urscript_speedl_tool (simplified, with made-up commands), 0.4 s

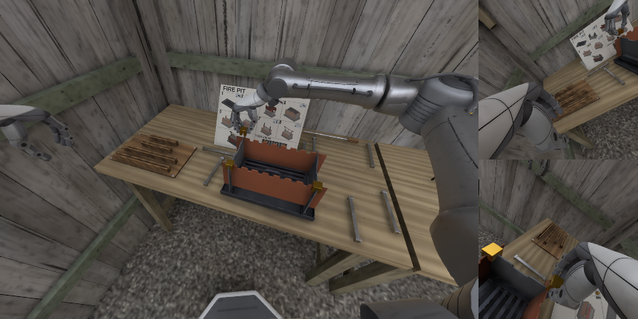R 18 389 531, 0 100 -1, -95 0 32, 21, tips 15 32 134, 25 69 135, 6 69 135, -11 64 132. L -475 302 329, 0 100 0, -19 0 -98, 39, tips 14 -23 134, 25 -78 136, 6 -78 135, -11 -80 131. Base. Camera 603, 0 72 69, 100 0 0

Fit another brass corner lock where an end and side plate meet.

right: speedl(in_tool([-0.001, 0.001, 0.016, 0.01, -0.01, -0.02]), a=5)
right: rq_move(240)
right: set_thumb([-0.002, -0.005, 0.002])
right: set_index([-0.001, 0.002, 0.002])
right: set_middle([0.001, 0.003, 0.001])
right: set_ring([0.000, 0.000, 0.000])
left: speedl(in_tool([0.002, 0.000, -0.001, 0.00, 0.00, 0.00]), a=5)
left: rq_move(158)
left: set_thumb([0.000, 0.000, 0.000])
left: set_index([0.000, 0.000, 0.000])
left: set_middle([0.000, 0.000, 0.000])
left: set_ring([0.000, 0.000, 0.000])
set_base([0.000, 0.000, 0.000])
